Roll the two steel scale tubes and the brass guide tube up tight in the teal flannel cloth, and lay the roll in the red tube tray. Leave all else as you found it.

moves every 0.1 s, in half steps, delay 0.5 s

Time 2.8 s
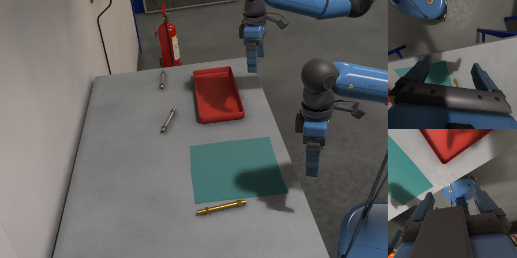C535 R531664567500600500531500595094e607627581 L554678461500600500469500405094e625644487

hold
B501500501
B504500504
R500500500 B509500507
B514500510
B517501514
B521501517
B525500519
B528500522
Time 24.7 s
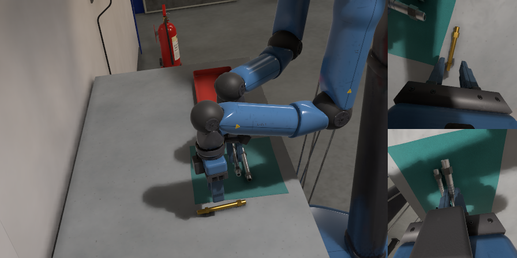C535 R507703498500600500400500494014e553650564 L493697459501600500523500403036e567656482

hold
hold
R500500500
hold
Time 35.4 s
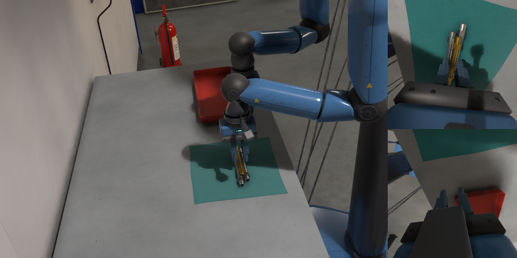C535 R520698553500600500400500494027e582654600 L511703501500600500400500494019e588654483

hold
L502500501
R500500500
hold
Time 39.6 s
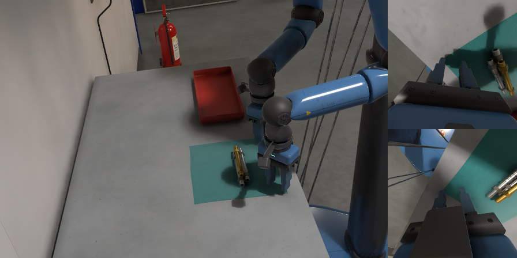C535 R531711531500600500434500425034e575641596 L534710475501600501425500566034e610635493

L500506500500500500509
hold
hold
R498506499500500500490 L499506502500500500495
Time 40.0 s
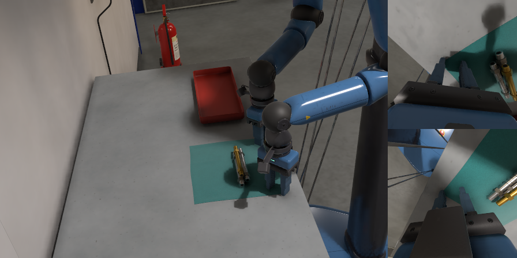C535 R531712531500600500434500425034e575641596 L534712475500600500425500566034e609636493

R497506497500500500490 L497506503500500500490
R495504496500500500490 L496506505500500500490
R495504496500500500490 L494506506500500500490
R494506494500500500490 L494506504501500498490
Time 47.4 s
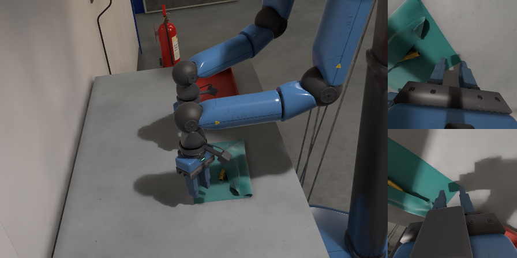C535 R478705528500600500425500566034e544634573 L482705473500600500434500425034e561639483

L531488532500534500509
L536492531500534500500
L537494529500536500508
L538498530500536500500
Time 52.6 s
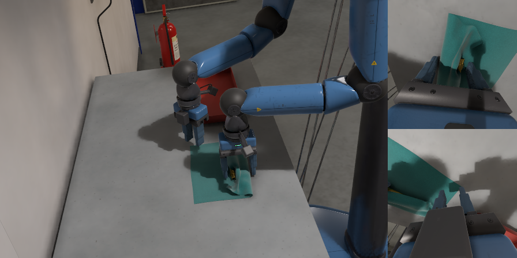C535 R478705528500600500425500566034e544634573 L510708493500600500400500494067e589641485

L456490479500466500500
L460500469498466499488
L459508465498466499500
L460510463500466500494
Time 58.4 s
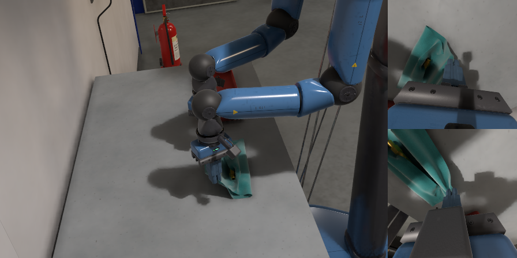C535 R492699526499600500404500528002e554638577 L494699477500600500408500461002e575641485

R533504503502466501500 L532504500500534500500
R531510502503466499500 L530510500500534500500
R529512501501466498500 L529512501500534500500
R527514503500466500500 L529514501498534499500
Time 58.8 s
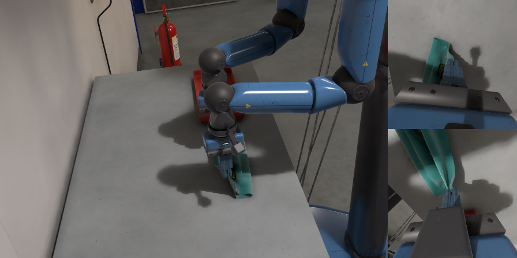C535 R499696526500600499400500501002e559639581 L502696477500600500401500487002e583641486

R525516502500466500500 L525516500498534499500
R523520501500464500500 L521520501500534500500
R518522502500464500500 L518522502500536500500
R512522502500466500500 L515522501500536500500
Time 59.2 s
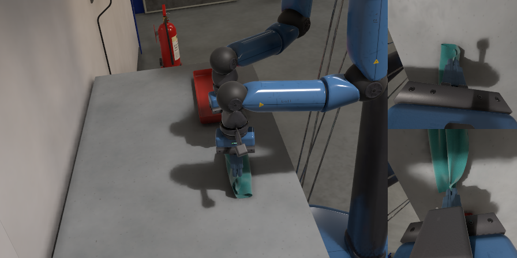C535 R507698527500600500403500474002e563640584 L509698477500600500401500514002e590640487

R510522501500466500500 L511524499500534500500
R510522501500468500500 L508522501500532500500
R510522501500472500500 L510520501500530500500
R515522499500482500500 L516522503500518500500
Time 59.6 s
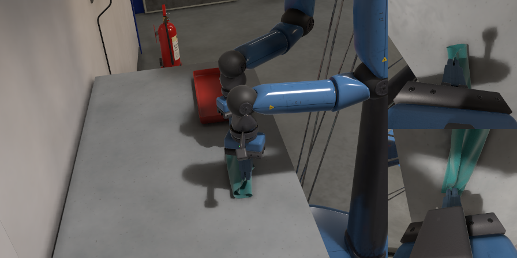C535 R512702527500600500414500449002e566640586 L515702478500600500408500540002e594640487

R520522498500494500514 L518522504500504500514
R513512500500500500510 L512514502500500500510
R504502499500500500500
R500502500
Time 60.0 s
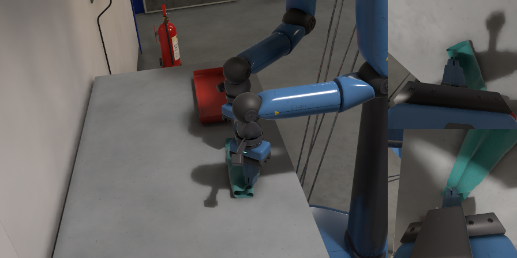C535 R514706527500600500428500431002e567641586 L517706478500600500420500560002e596640488

hold
hold
hold
hold
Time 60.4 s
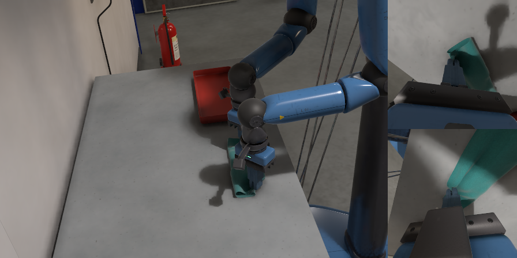C535 R517710527500600500434500425002e568641587 L520710478500600500425500567005e598639488

R500484500500504500510 L500482500500500500510
R500470500500508500500 L501462498500500500512
R500468500500518500500 L500444487
R501468498500528500500 L501438471500500500514
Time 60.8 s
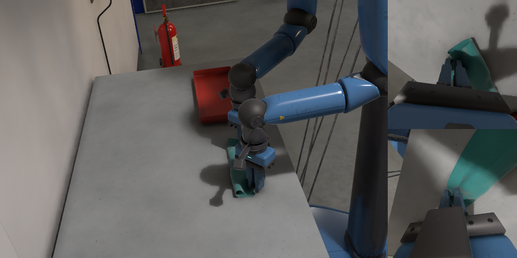C535 R517711527500600500434500425012e568641587 L520711478500600500425500566012e598639488

R501470496500534500500 L503454442
R498472493500536500512 L503476417500500500506
R493476477500538500500 L502486408
R489482458500538500518 L502490412498500499503
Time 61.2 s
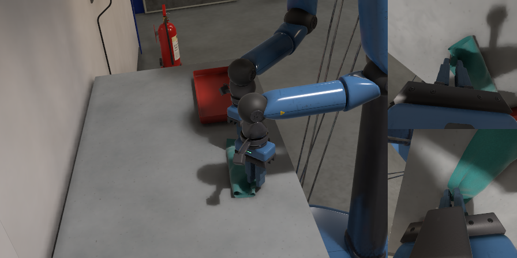C535 R517706527500600500430500429012e568641588 L520705478500600500425500566023e599639488

R482490441501536498500 L502494433
R478498429501536498521 L499496453
R479500425500536500500 L499498477
R482500428500532500510
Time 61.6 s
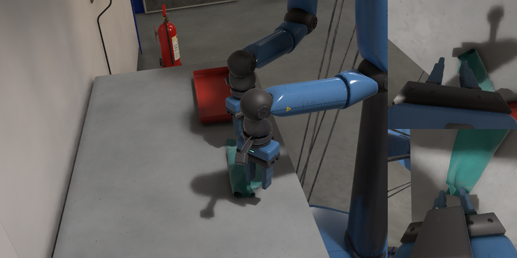C535 R517699524500600500412499453034e567641586 L521695461500600501425499566037e594640492

R485498444500526500500
R489498465497518501500
R495498484497508501500
R499500496
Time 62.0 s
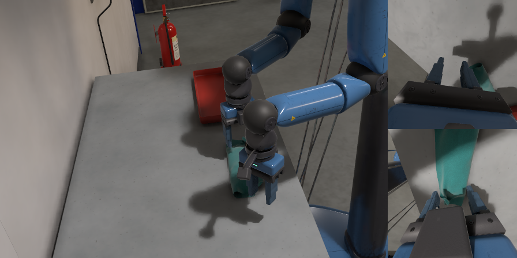C535 R512698509500600500402500480069e559638574 L521694450500600500425500566040e589640491

hold
hold
R502518501500504500500
R502536501500510500500 L501500498
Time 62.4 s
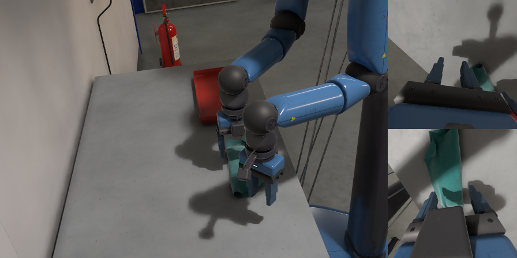C535 R510698501500600500400500494076e555635567 L521694450500600500425500566040e589640491

R502542501500508500500
R502540501
R502534501
R500524500
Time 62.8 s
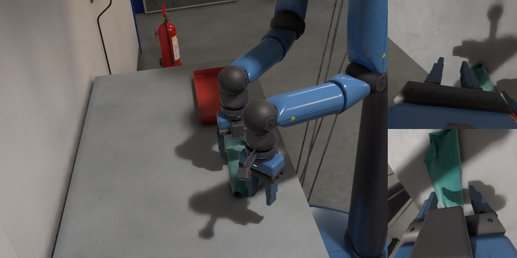C535 R510700501500600500400500495076e555635566 L521694450500600500425500566040e589640491

R500512500
R500504500
hold
R499502502500500500460
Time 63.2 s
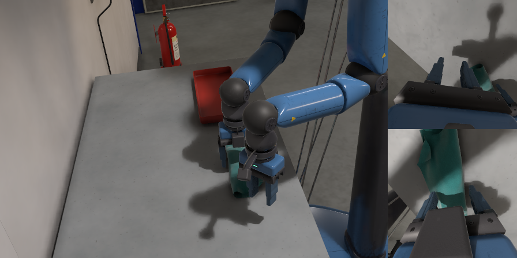C535 R510709501500600500400500499076e554635566 L521695450500600500425500566040e589640491

R499502502500500500460
R499502502500500500460
hold
R501502503502500501460
R502500501502500501490
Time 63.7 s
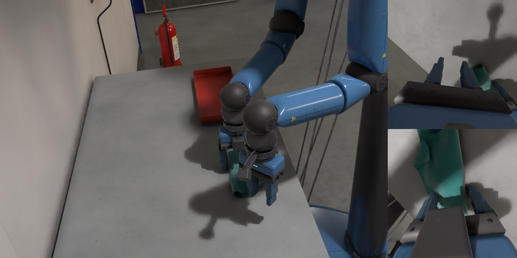C535 R510710500500600500400500499076e554634565 L521694450500600500425500566040e589640491

R502500501500500500490
R500500500500500500490
R500500500500500500490
R500500500500500500490
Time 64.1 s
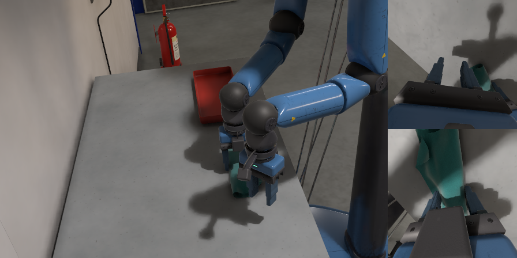C535 R510711501500600500400500499048e554634565 L521695450500600500425500566040e589640491

R500500500500500500490
R502500501500500500490
R500500500500500500490
R500502500
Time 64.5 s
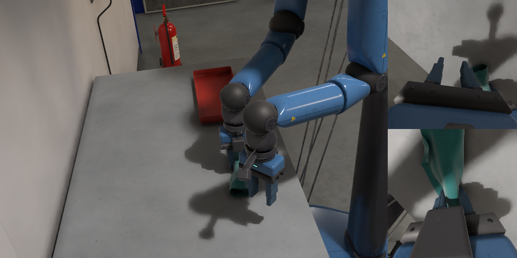C535 R510711501500600500400500499032e554634565 L521694450500600500425500566040e589640491

R500506500
R500508500
R502510501
R499512502
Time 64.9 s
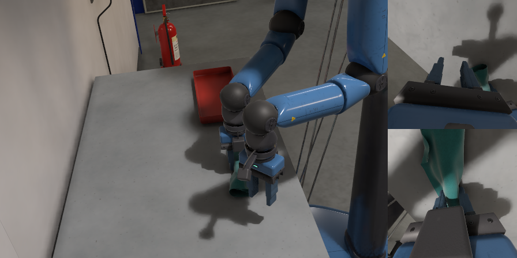C535 R510711501500600500400500499031e554634565 L521695450500600500425500566040e589640491

R499514502
R502512501500500500490
R502510501500500500490
R502510501500500500490
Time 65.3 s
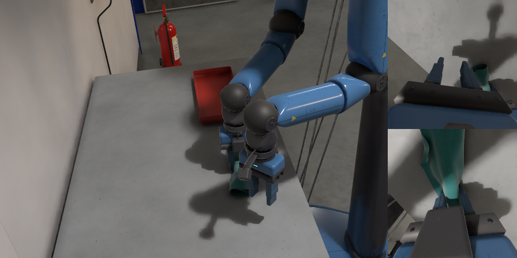C535 R510711500500600500400500499031e554634565 L521694450500600500425500566040e589640491

R502508501500500500490
R502506501
R502504501
hold
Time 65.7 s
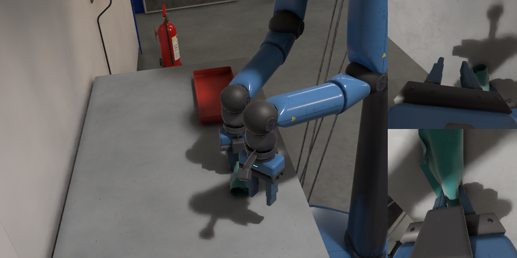C535 R510712500500600500400500499032e554634565 L521694450500600500425500566040e589640491

hold
hold
hold
R500500500
R500498500
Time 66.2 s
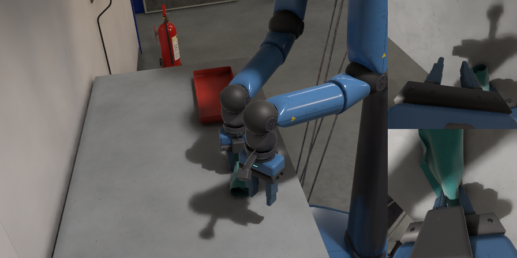C535 R510712500500600500400500499032e554634565 L521695450500600500425500566040e589640491

R500496500
R502494501
R500494500
R500494500
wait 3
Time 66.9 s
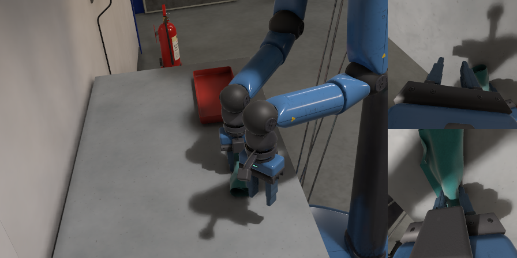C535 R510712501500600500400500499032e554634565 L521695450500600500425500566040e589640491

hold
hold
R500496500
hold
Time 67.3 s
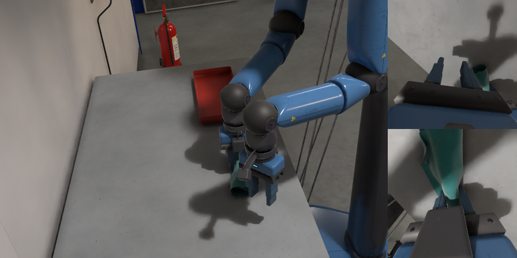C535 R510711501500600500400500499032e554634565 L521694450500600500425500566040e589640491

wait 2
R502502501
R502504501
R500506500
R500506500
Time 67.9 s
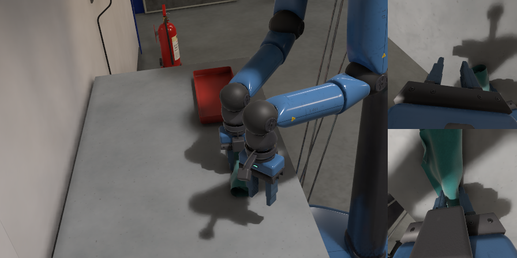C535 R510711501500600500400500499032e554634565 L521695450500600500425500566040e589640491

hold
R500506500
hold
hold
R501494503
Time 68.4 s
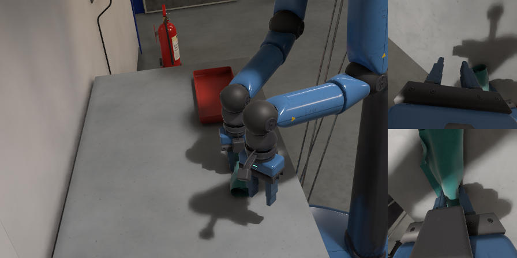C535 R510712501500600500400500499032e554634565 L521694450500600500425500566040e589640491

R501480503
R500466500
R500456500
R500442500500500500490
R500432506500500500490
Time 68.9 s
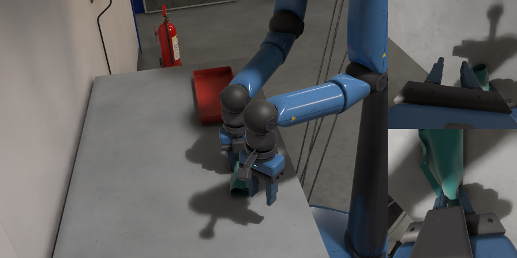C535 R510712501500600500400500499032e554634565 L521695450500600500425500566040e589640491

R489436526500500500490
R479450550500500500478
R472472571
R507512485
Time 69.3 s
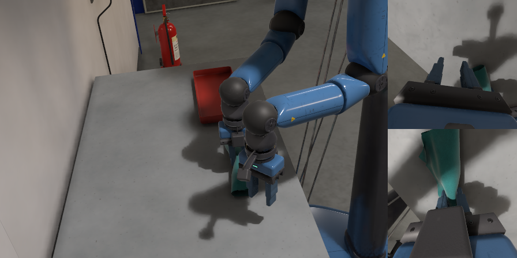C535 R510704501500600500400500499022e555635566 L521695450500600500425500566040e589640491

hold
hold
hold
hold
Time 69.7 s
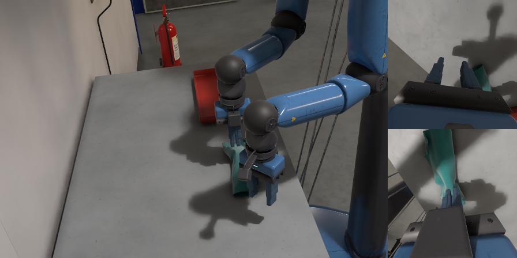C535 R508692506500600499400500499000e556637571 L521695450500600500425500566040e589640491

R500504500500498500515
R503508497500498500538
R504510493500498500500
R503514491500496500540
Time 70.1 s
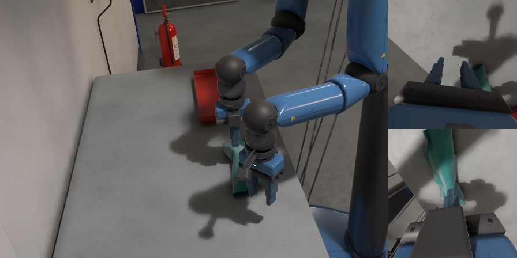C535 R509693504500600500400500499000e556636569 L521695450500600500425500566040e589640491

R503514491500496500540
R504512493500496500540
R504510495500496500536
R503508497
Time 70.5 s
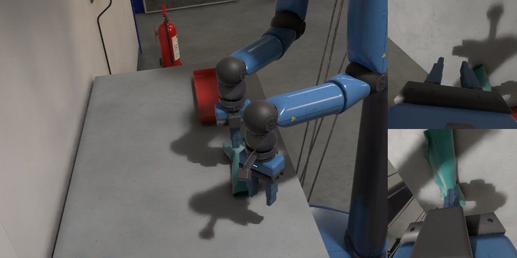C535 R509694504500600500400500498002e556636569 L521694450500600500425500566040e589640491

R503506499
hold
hold
hold
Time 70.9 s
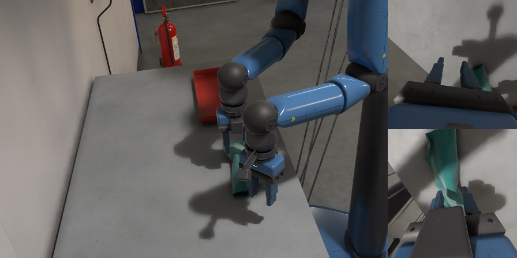C535 R510697502500600500400500495052e555636568 L521695450500600500425500566040e589640491

hold
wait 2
R500500500
hold
hold
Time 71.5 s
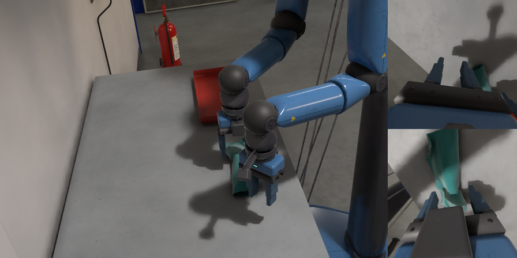C535 R510698501500600500400500494074e555636567 L521695450500600500425500566040e589640491

R500514500500500500503
R501530498500500500496
R503536499
R503534499
R500534500
R500532500
R500524500
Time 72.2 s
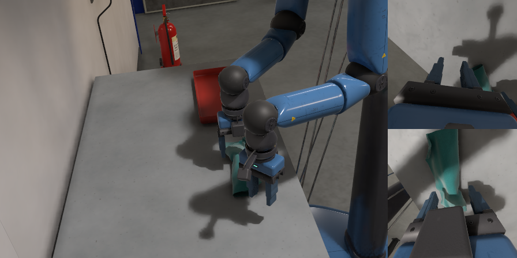C535 R510701501500600500400500494075e555635567 L521695450500600500425500566040e589640491

R500516500
R500510500
hold
hold
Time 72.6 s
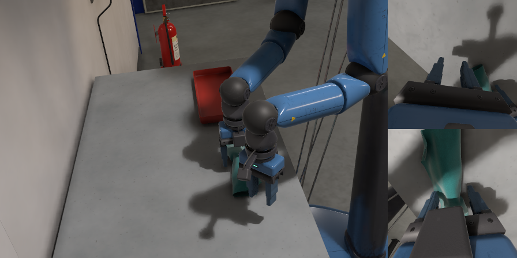C535 R510709501500600500400500494070e554635566 L521695450500600500425500566040e589640491

R500502500500500500460
R500502500500500500460
R500502500499500502460
hold
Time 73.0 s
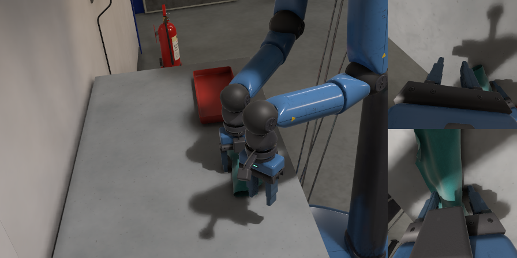C535 R510712501500600500400500494070e554635565 L521694450500600500425500566040e589640491

R501502503500500500460
R499502502500500500460
R499502502499500502490
R499502502499500502490
R500502500500500500490
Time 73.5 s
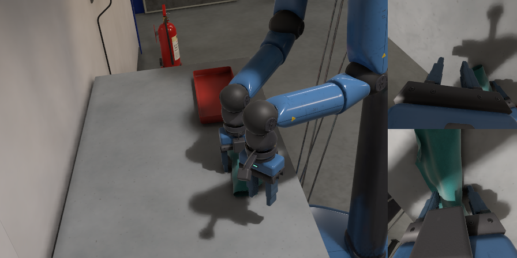C535 R510712501500600500400500494053e554635565 L521695450500600500425500566040e589640491

R500502500500500500490
hold
hold
hold
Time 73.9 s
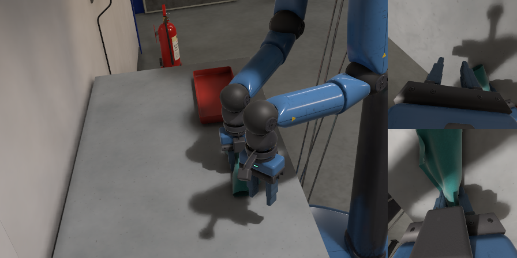C535 R510712501500600499400500494030e554635566 L521695450500600500425500566040e589640491

hold
hold
hold
hold
